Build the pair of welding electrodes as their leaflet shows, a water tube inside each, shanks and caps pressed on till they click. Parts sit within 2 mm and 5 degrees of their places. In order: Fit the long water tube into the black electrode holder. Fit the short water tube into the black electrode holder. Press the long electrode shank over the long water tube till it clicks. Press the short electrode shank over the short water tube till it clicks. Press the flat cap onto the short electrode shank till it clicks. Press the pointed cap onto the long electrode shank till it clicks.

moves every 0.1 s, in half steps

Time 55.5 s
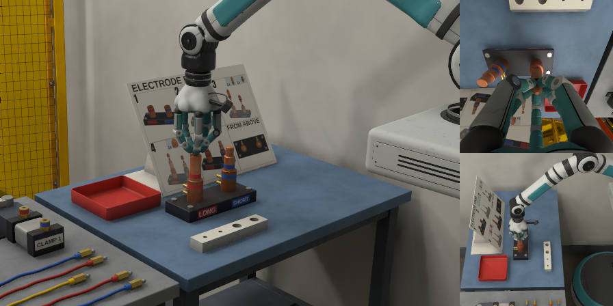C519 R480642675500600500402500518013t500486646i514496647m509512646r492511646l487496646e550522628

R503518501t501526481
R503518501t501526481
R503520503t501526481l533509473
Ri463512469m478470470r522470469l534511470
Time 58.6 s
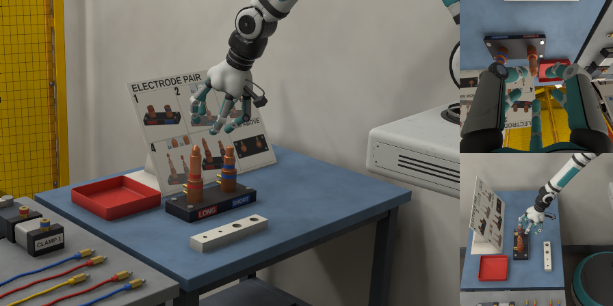C519 R490622665465591522409462514060t500462647i536488647m523531647r477530647l464488647e572494612

hold
R504496499
hold
hold
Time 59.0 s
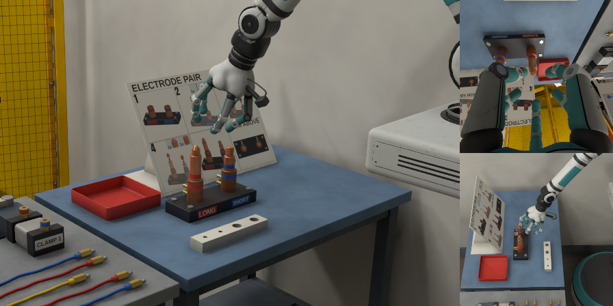C519 R490622665465591523409461514060t500462647i536488647m523531647r477530647l464488647e574493611

hold
hold
hold
hold
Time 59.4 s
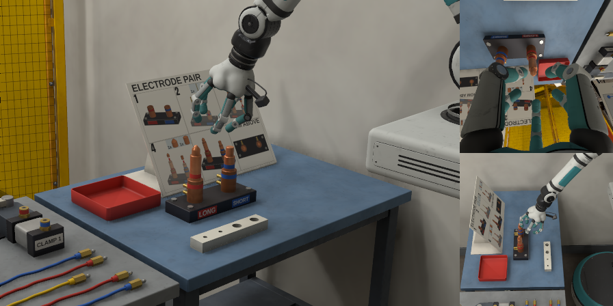C519 R490622664465591523409461514060t500462647i536488647m523531647r477530647l464488647e574493611

hold
hold
hold
hold
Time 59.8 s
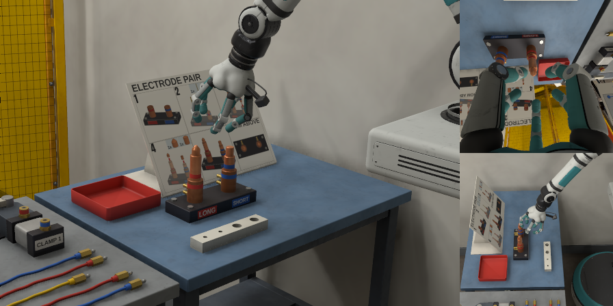C519 R490622664465591523409461514060t500462647i536488647m523531647r477530647l464488647e574493611

done
